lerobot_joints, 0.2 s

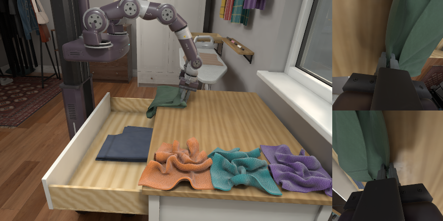R joints -11 70 15 67 4 40 -82, 478 -96 183, -20 1 -98, 98 -1 -20, 12. L joints -16 71 16 61 5 43 -78, 478 57 181, -21 0 -98, -98 0 21, 13. Torso joints 825. Base. Camera 417 -1274 680, -3 90 -43, 100 5 3
{"right_j1.pos": -11.2, "right_j2.pos": 69.9, "right_j3.pos": 14.7, "right_j4.pos": 66.9, "right_j5.pos": 4.1, "right_j6.pos": 39.8, "right_j7.pos": -81.5, "right_grip.pos": 12, "left_j1.pos": -15.9, "left_j2.pos": 71.1, "left_j3.pos": 16.1, "left_j4.pos": 61.3, "left_j5.pos": 4.6, "left_j6.pos": 43.0, "left_j7.pos": -78.1, "left_grip.pos": 14, "t1.pos": 825.1, "forward.pos": 0.0, "left.pos": 0.0, "turn_left.pos": 0.0}

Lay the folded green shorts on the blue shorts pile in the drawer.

{"right_j1.pos": -11.4, "right_j2.pos": 69.8, "right_j3.pos": 14.9, "right_j4.pos": 67.2, "right_j5.pos": 3.4, "right_j6.pos": 39.4, "right_j7.pos": -80.6, "right_grip.pos": 6, "left_j1.pos": -16.2, "left_j2.pos": 71.1, "left_j3.pos": 16.1, "left_j4.pos": 61.4, "left_j5.pos": 3.8, "left_j6.pos": 43.1, "left_j7.pos": -77.4, "left_grip.pos": 7, "t1.pos": 824.5, "forward.pos": 0.2, "left.pos": 0.0, "turn_left.pos": 0.0}
